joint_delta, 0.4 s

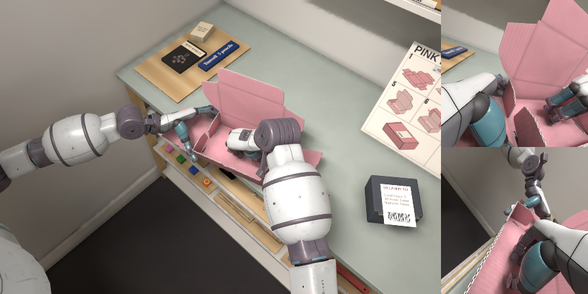R joints 94 15 -59 84 76 -73 -53, 778 147 828, 25 3 -97, -24 97 -3, 26, tips 21 35 153, 30 82 155, 6 81 155. L joints 44 59 -20 109 70 -30 51, 744 286 815, 22 -78 -59, -97 -23 -6, 119, tips 21 22 146, 30 -149 138, 6 -147 141. Torso joints 354. Base. Camera 339 -284 1780, 35 45 -82, 72 -69 -7

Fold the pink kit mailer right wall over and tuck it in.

R500500499499498499500499t500500500i500497499m500500500 L504500499499505492505500t501494502i500504503m500504503 B500500500
